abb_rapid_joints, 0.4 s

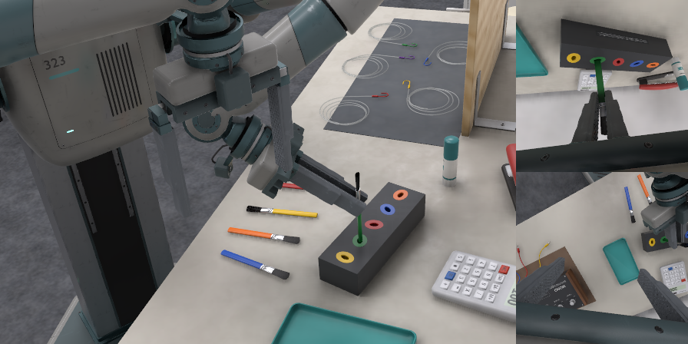R joints 121 9 -97 74 -61 97 -115, 614 10 1110, 0 0 -100, 0 100 0, 128. L joints 114 21 -121 133 68 -109 154, 558 229 929, 57 58 -58, -72 70 0, 11. Torso joints 580. Camera 1238 -274 1615, -72 37 -59, 52 85 -11
T_ROB_R: MoveAbsJ [120.5,9.5,-96.5,74.0,-60.8,97.1,-115.4], vmax, fine, tool0;
T_ROB_R: g_MoveTo 128.0;
T_ROB_L: MoveAbsJ [113.8,21.0,-120.6,133.2,67.9,-109.1,154.1], vmax, fine, tool0;
T_ROB_L: g_MoveTo 11.3;
Set_torso [580.4];

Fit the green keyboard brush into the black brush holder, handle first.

T_ROB_R: MoveAbsJ [120.5,9.5,-96.5,74.1,-60.8,97.1,-115.4], vmax, fine, tool0;
T_ROB_L: MoveAbsJ [113.7,19.9,-122.9,133.0,67.2,-107.4,155.7], vmax, fine, tool0;
T_ROB_L: g_MoveTo 0.0;
